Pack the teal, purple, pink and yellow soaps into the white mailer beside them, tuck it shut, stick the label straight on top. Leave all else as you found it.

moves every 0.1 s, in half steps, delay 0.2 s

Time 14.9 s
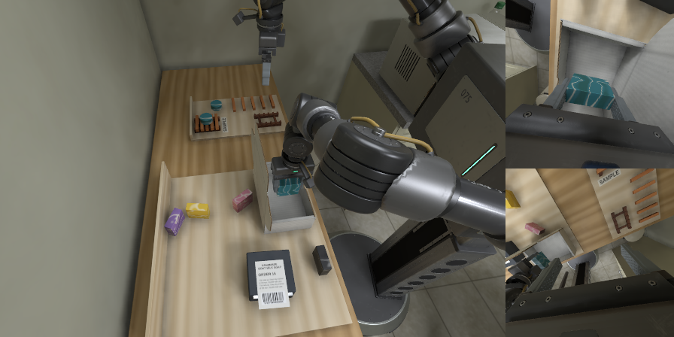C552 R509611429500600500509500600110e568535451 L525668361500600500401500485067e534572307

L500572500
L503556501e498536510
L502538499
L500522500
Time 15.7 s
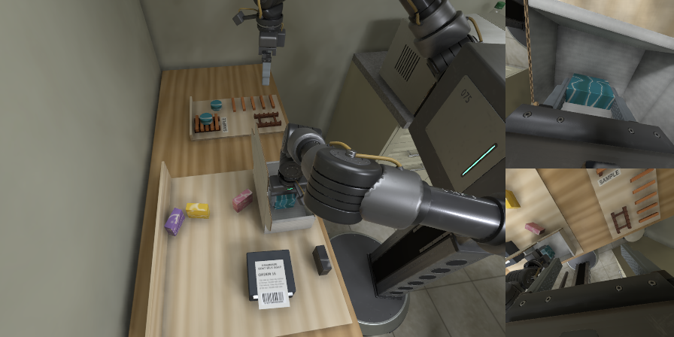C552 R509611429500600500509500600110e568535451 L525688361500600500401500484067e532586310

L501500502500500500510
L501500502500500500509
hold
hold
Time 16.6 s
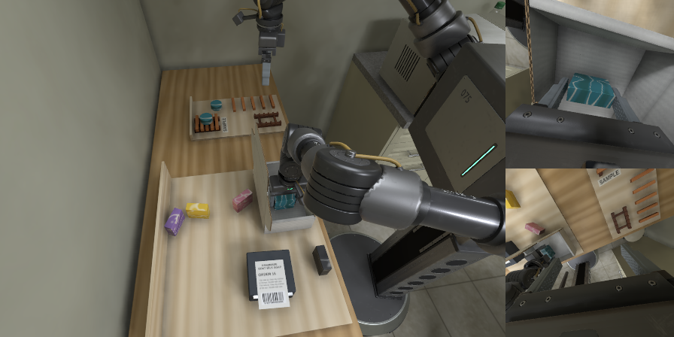C552 R509611429500600500509500600110e568535451 L525687361500600500401500485076e532586310

L499408498495526503500e515420503
L499428498489550506500
L498452496485568510500
L498468496485570510500
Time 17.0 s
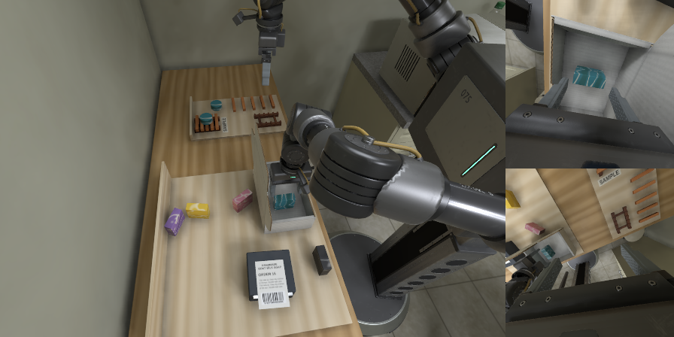C552 R509611429500600500509500600110e568535451 L524671361499600499401499490076e533574308

L496476497486572507500
L496480497488566506500
L497486499491544505500
L499494498495520503500
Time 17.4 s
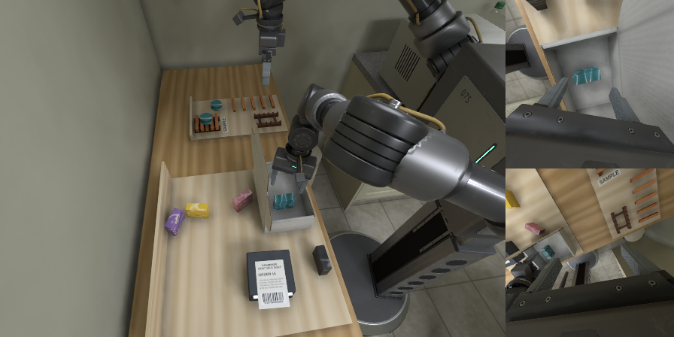C552 R509611430500600500509500600110e568535451 L524664360491599492407494535076e537563313

hold
hold
hold
B500500496
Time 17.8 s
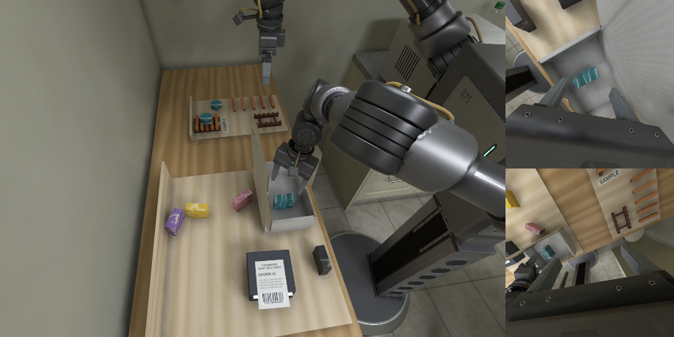C552 R509611429500600500509500600110e568535451 L524662360487599490416494554076e539561315

B500500483
B500500465
R504500507 L503500505 B500500448
B500500436
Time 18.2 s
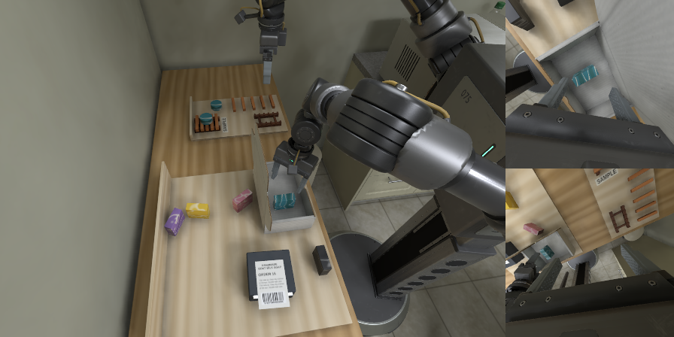C552 R511611433500600500511500599110e570535452 L524662363487599491417494556076e539561317

B500500431
L502498504 B500500433
B500500441
B500500454
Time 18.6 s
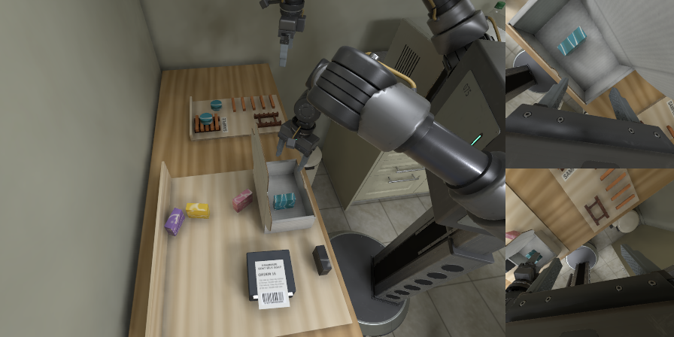C552 R529611458500600500529500596110e588535464 L529662387486599493429494570076e535561336

L497500495 B500500471
hold
R495500496 L497500495
L497500495
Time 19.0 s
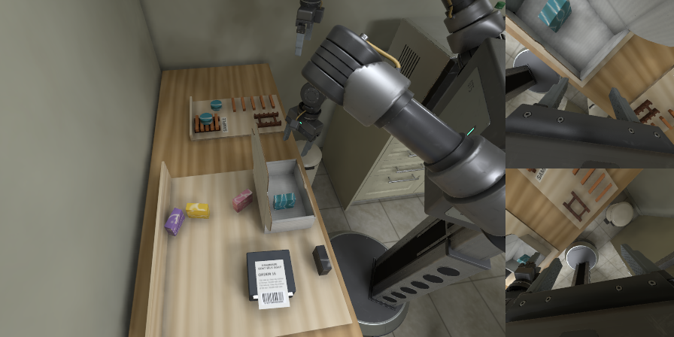C552 R542611470500600500540500592110e605535471 L534662400485599495437494578076e534561352

hold
hold
hold
hold
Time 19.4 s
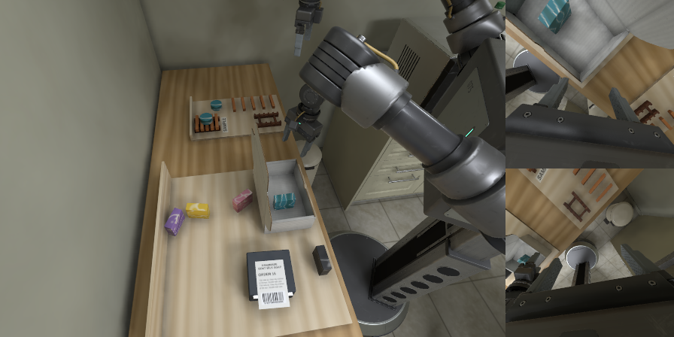C552 R541611469500600500540500592110e605535471 L533662399485599495437494578076e534561352

hold
hold
hold
hold
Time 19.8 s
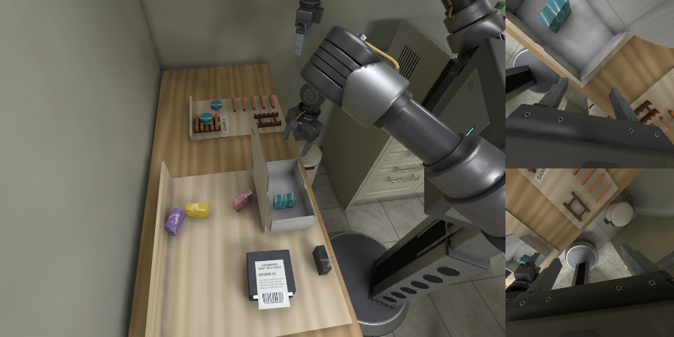C552 R542611470500600500540500592110e605535471 L533662400485599495437494578076e534561352

L497480461501504502500
L494460420502510504500
L491446392504512503500
L491446387504514503497e474442394
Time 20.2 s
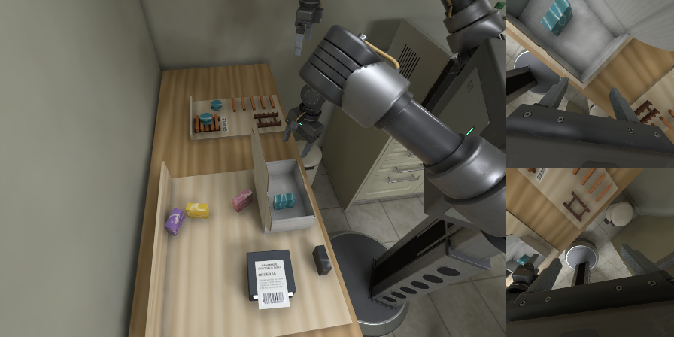C552 R542611470500600500540500592110e605535471 L533661398484599495438494578076e533560350

L489446388502514504500e479446391
L489448393501514502500e487448389
L487450394499514503497
L485452393499514503493
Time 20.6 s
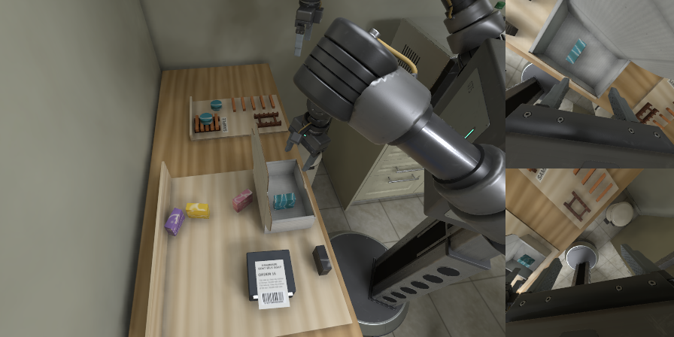C552 R541610469500600500540500592110e604535471 L531650374481598500446490584073e527549330

L480454389499512503500
L476456386499512503496
L470460387499514503500e514480364
L463466391497514504497
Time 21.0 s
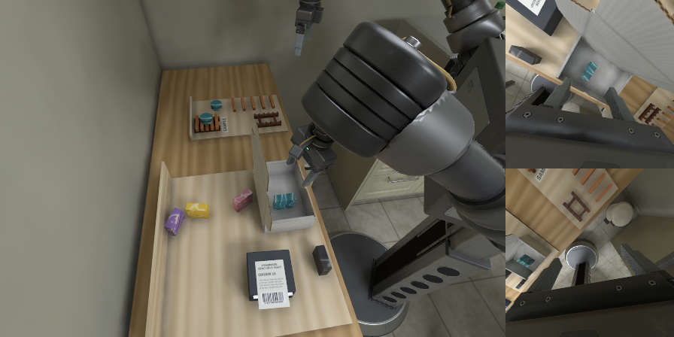C552 R542611470500600500540500592110e605535471 L528640354479598502454489588063e525541306

L452474394497514504500
L443486399497514504496
L426502410497514504500
L413518424497514504496e507546415
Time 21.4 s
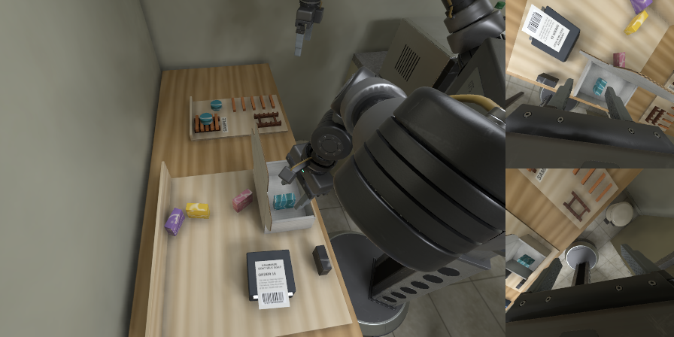C552 R542611469500600500540500592110e604535471 L522635335478597503462488592059e528540280

L403536449496516505500
L397546475496516505500
L396554505496516505500
L398560526496514505500e455558539
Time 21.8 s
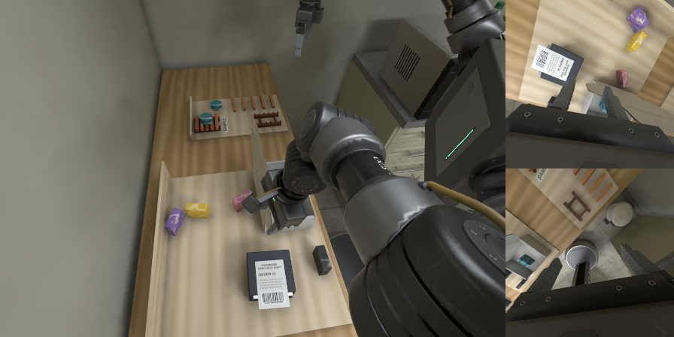C552 R542610469500600500540500592110e605535471 L506637320476597504472489595051e529548261

L407562546496514505500
L412564560494516505500e450560573
L417562570494516505500e454558585
L424562576496516505500
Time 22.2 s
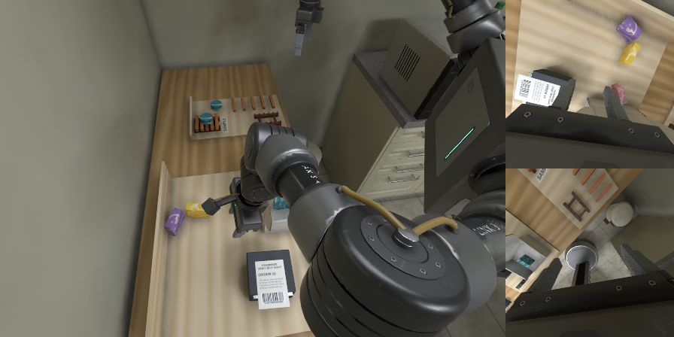C552 R542611470500600500540500592110e605535471 L487649323475597504481491598051e522559267

L427560581496516505500
L431560584496516505500
L434560586494516505500
L439560586493514504500
